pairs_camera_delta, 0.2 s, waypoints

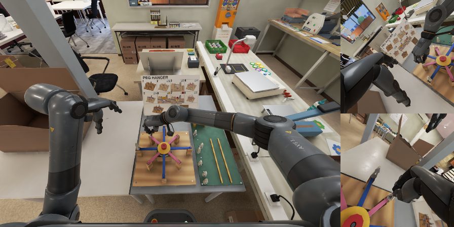R -111 101 713, -20 62 76, -96 -30 -1, 0, tips 16 41 123, 24 50 123, 6 59 125, -14 43 56. L -254 26 529, -1 67 74, -33 70 -63, 96, tips 17 13 122, 29 -106 123, 6 -107 125, -18 -107 121. Base. Head 0 49. Camera 756, 0 -66 -75

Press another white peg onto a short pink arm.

R: position x=+0 y=+6 z=+6 rotation rx=+0.1 ry=+0.1 rz=-0.1 thumb thumb_x=+7 thumb_y=+40 thumb_z=-25 index index_x=-1 index_y=-15 index_z=-8 middle middle_x=+0 middle_y=-28 middle_z=-18 ring ring_x=+0 ring_y=+0 ring_z=+0 | L: position x=+0 y=+0 z=+1 | base forward=+0 left=+0 turn_left=+0.0
